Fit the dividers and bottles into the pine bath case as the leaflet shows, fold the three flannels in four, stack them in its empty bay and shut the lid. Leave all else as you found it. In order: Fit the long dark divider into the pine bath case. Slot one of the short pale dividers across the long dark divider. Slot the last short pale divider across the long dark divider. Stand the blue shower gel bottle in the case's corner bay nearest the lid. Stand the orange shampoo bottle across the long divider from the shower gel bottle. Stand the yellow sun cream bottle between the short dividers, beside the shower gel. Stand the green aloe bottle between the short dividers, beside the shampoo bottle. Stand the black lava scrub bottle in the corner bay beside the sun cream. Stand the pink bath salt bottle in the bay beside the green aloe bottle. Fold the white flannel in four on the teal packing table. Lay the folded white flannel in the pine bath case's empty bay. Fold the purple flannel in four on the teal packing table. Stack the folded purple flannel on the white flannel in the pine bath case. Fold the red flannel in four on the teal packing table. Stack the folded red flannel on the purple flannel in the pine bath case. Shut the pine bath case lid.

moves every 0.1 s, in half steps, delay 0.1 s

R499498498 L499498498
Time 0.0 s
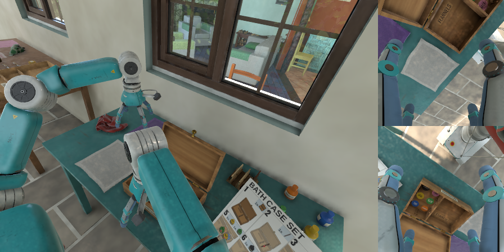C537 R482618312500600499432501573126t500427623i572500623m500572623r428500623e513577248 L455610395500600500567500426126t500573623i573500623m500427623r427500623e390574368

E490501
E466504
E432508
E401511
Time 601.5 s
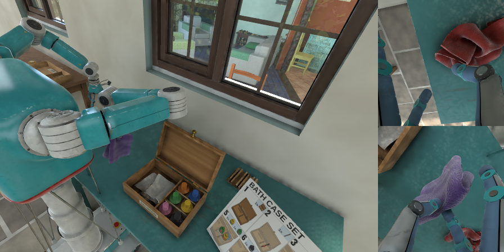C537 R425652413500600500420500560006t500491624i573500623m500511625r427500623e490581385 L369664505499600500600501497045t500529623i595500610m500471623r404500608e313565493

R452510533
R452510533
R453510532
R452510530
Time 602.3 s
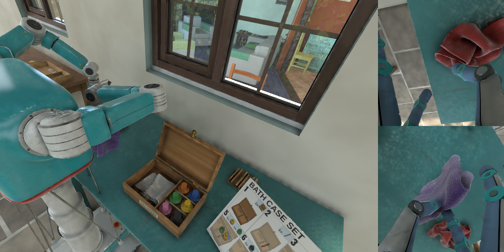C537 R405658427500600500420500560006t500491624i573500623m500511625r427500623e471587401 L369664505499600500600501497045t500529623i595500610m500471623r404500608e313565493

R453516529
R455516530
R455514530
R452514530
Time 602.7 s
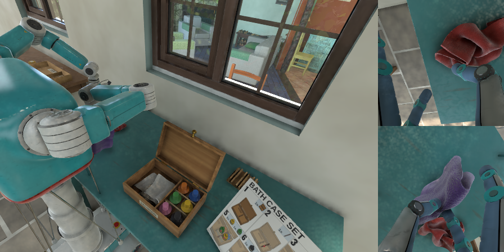C537 R395662434500600500420500560006t500491624i573500623m500511625r427500623e460590406 L369664505499600500600501497045t500529623i595500610m500471623r404500608e313564494

R455518527
R459522523
R474528516
R488534505501500501500
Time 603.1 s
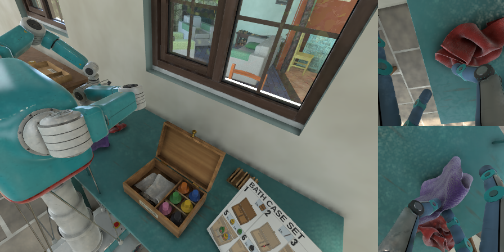C537 R386666440500600500420500560006t500491624i573500623m500511625r427500623e449594409 L369664505499600500600501497045t500529623i595500610m500471623r404500608e313564494

R507532493503500503500
R519526483504500504500
R524518481504500504500
R521512481503500503500
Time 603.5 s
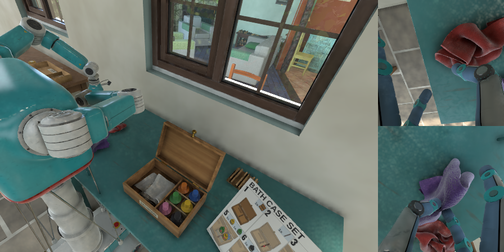C537 R386673440498600502420497560006t500491624i573500623m500511625r427500623e450599408 L369664505499600500600501497045t500529623i595500610m500471623r404500608e313564494

R515506487503500503500
R510502491
hold
R501498499
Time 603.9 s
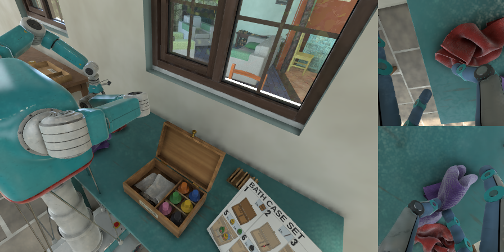C537 R390675437496600503420494559006t500491624i573500623m500511625r427500623e455600406 L369664505499600500600501497045t500529623i595500610m500471623r404500608e313564494

hold
hold
R502498496
R506496492
R513496488501500501500
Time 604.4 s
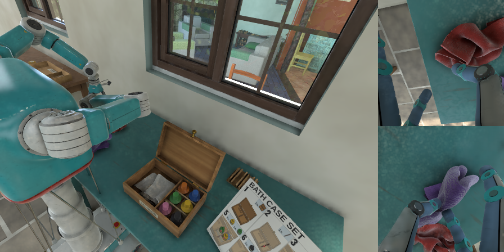C537 R390676437496600503420495559006t500491624i573500623m500511625r427500623e455600406 L369664505499600500600501497045t500529623i595500610m500471623r404500608e313564494

R519496485
R527494479500500503500e533490489
R531494475500500503500
R528494477501500501500
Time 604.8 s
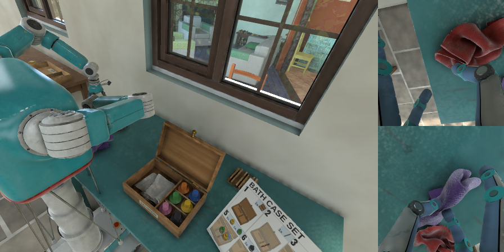C537 R394675434494600504420493559006t500491624i573500623m500511625r427500623e460599404 L369664505499600500600501497045t500529623i595500610m500471623r404500608e313565494

R522494480501500501500
R515496487501500501500
R509496492
hold
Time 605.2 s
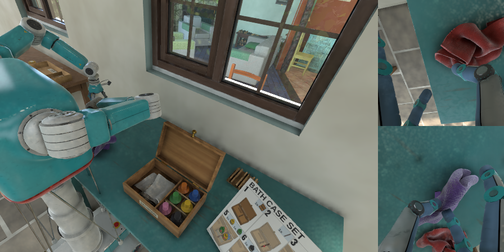C537 R399674430493600505420491559006t500491624i573500623m500511625r427500623e467598401 L369664505499600500600501497045t500529623i595500610m500471623r404500608e313565493

hold
R499498499
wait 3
R500496497
R505492493
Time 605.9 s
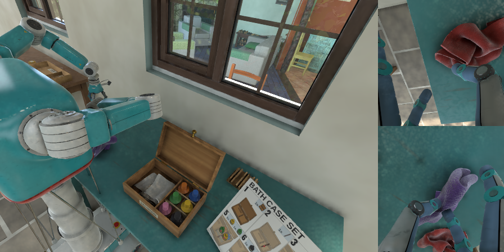C537 R400674429493600505420491559006t500491624i573500623m500511625r427500623e467598401 L369664505499600500600501497045t500529623i595500610m500471623r404500608e313565493

R512488489
R516486485
R519484485
R516484485
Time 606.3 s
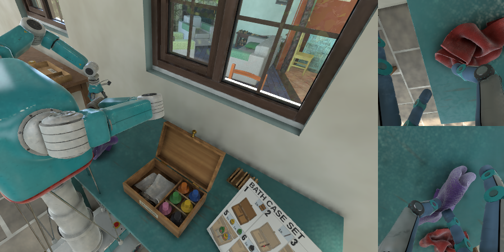C537 R402673428493600505420491559006t500491624i573500623m500511625r427500623e470597399 L369664505499600500600501497045t500529623i595500610m500471623r404500608e313565493

R513488488
R509492492
hold
R499496499
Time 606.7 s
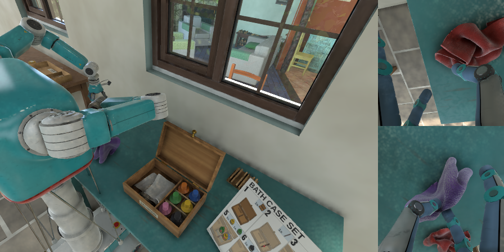C537 R405671425493600505420491559006t500491624i573500623m500511625r427500623e474595398 L369664505499600500600501497045t500529623i595500610m500471623r404500608e313565493

hold
hold
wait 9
R502498496503500500500
R505500493
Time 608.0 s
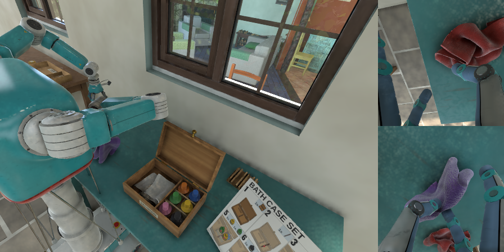C537 R405671425493600505420491559006t500491624i573500623m500511625r427500623e473595398 L369664505499600500600501497045t500529623i595500610m500471623r404500608e313565493

R510502491
R516504488
R521510484501502501500
R524514479
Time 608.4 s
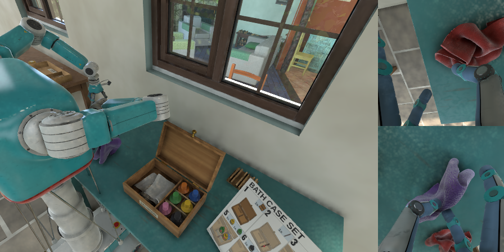C537 R408671424493600506420491559006t500491624i573500623m500511625r427500623e476595396 L369664505499600500600501497045t500529623i595500610m500471623r404500608e313565493

R528516477501500501500
R528518477503500503500
R528522477503500503500
R528524477503500503500
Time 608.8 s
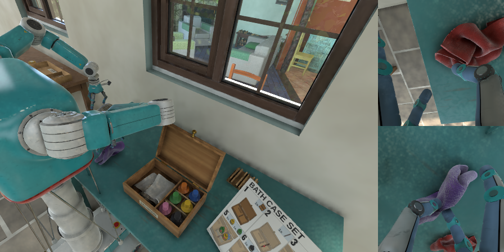C537 R413675420491599507420488559006t500491624i573500623m500511625r427500623e481597391 L369664505499600500600501497045t500529623i595500610m500471623r404500608e313565493

R527524479503500503500
R525526480503500503500
R525526480503500503500e521508473
R527526479503500503500
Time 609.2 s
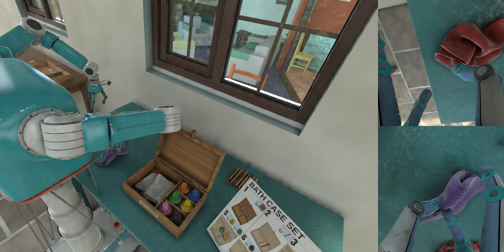C537 R419681415489599509421485559006t500492624i573500623m500511625r427500623e487600384 L369664505499600500600501497045t500529623i595500610m500471623r404500608e313565493

R525526480503500503500
R524526479503500503500
R525524480503500503500
R524524481503500503500
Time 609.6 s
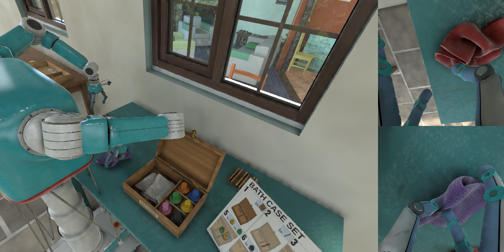C537 R425687411486598511421482559006t500492624i573500623m500511625r427500623e491603378 L369664505499600500600501497045t500529623i595500610m500471623r404500608e313565494

R519520485503500503500
R513514488503500503500
R509508492
R506504495
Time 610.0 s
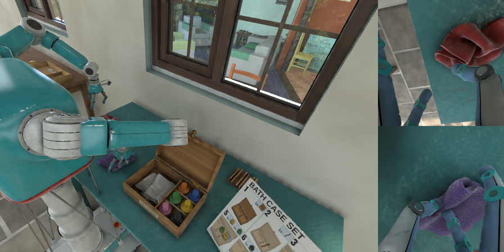C537 R429692408484598513422479558006t500492624i573500623m500511625r427500623e494605372 L369664505499600500600501497045t500529623i595500610m500471623r404500608e313565494

hold
hold
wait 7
Rt500495499m500506500
Rt500493499
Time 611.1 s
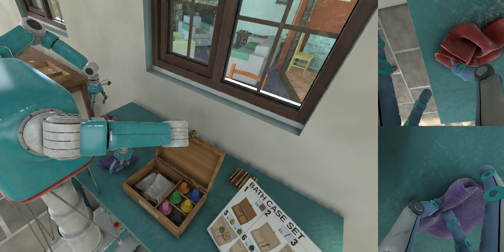C537 R430693408484598513422479558007t500492624i573500623m500511625r427500623e494605371 L369664505499600500600501497045t500529623i595500610m500471623r404500608e313564494

Rt500493499
Rt500492499m500506500
Rt500490499m500506499
Rt500489500m500506499
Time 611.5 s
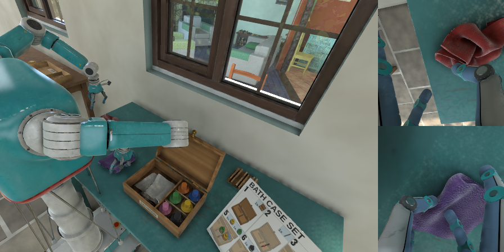C537 R430693408484598513422479558022t500483623i573500623m500518625r427500623e494605371 L369664505499600500600501497045t500529623i595500610m500471623r404500608e313564494

Rt500487501m500506499
Rt500491501m500506499
Rm500506499
Rm500507500
